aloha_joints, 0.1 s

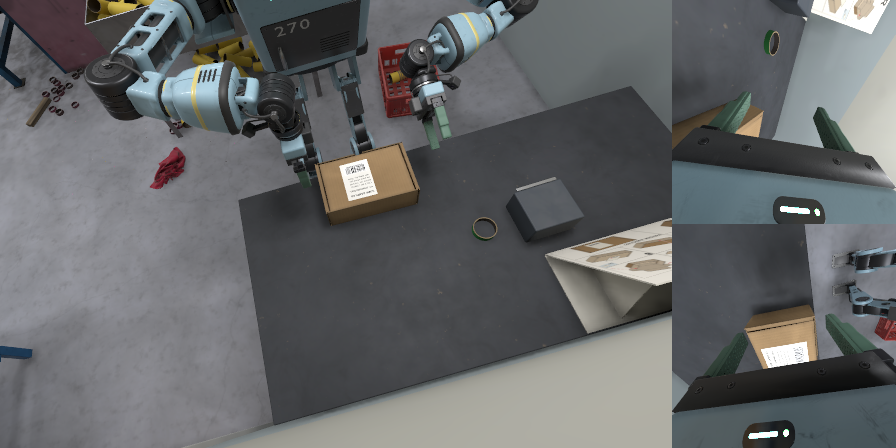R joints 120 34 -99 109 93 -82 -14, 459 -124 974, 4 1 -100, -100 2 -4, 109. L joints 64 56 -71 138 -10 -78 -8, 487 217 948, 92 -1 -39, 39 1 92, 89. Torso joints 443. Base. Camera 984 -81 1692, -43 0 -90, 25 96 -12
[1.114, 0.978, -1.245, 2.403, -0.172, -1.361, -0.141, 0.81, 2.103, 0.593, -1.735, 1.910, 1.622, -1.434, -0.245, 0.99, 0.443, 0.000, 0.000, 0.000]

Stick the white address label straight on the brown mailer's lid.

[1.151, 1.034, -1.212, 2.377, -0.068, -1.292, -0.155, 1.00, 2.124, 0.704, -1.735, 1.966, 1.636, -1.455, -0.302, 1.00, 0.444, 0.000, 0.000, 0.000]
